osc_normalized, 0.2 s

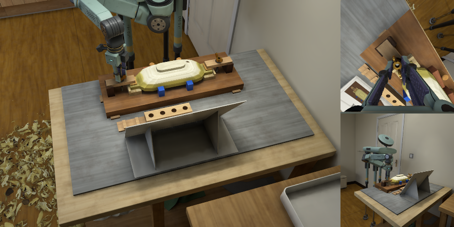R 499 -246 139, 0 0 -100, -78 63 0, 20. Base. Camera 1520 -328 1120, -60 18 -78, 28 96 1

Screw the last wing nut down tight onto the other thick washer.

[0.000, 0.000, 0.000, 0.000, 0.000, 0.095, 0.83, 0.000, 0.000, 0.000]
